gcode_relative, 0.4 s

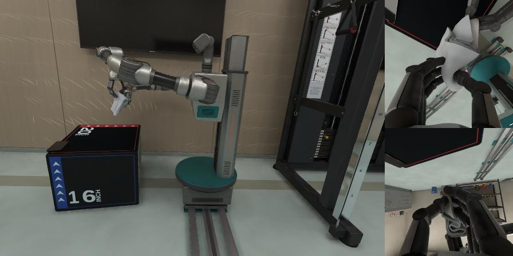R 606 -102 671, 11 81 -57, -99 14 0, 0, tips 0 -7 146, 23 -1 145, 0 11 148, -23 0 145. L 589 8 753, 0 0 -100, -83 -56 0, 16, tips 0 16 145, 23 -15 147, 0 -17 147, -23 -15 147. Base. Camera 203 1261 944, -7 -95 -29, -100 5 6

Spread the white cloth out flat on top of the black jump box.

T1 G91 G1 X0.6 Y-3.5 Z37.3 A0.0 B0.0 C0.0 S0.0
T2 G91 G1 X-2.8 Y14.8 Z-12.0 A0.0 B0.0 C0.0 S12.7
